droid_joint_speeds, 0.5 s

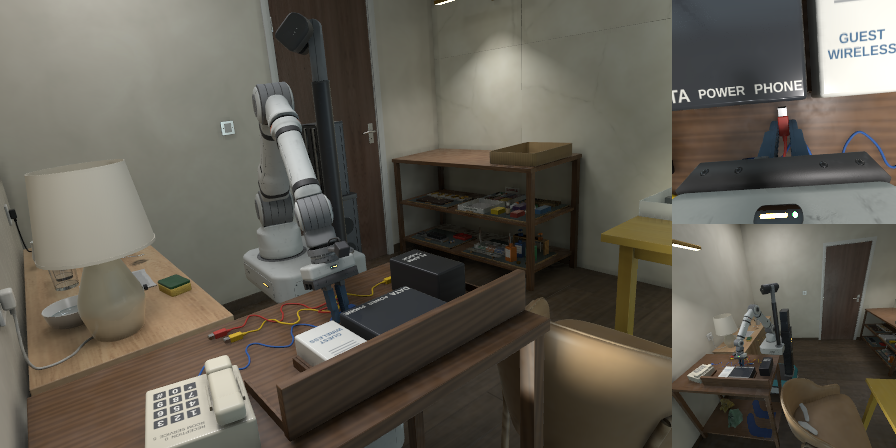R joints -77 32 102 8 33 -23, 177 579 34, -2 25 -97, 100 6 -1, 14. Torso joints 420. Base. Camera 594 1357 479, -47 -84 -27, -85 51 -11

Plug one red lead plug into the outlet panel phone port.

[-0.01, 0.06, -0.11, -0.02, 0.05, 0.03, 1.00, 0.000, 0.000, 0.000, 0.000]
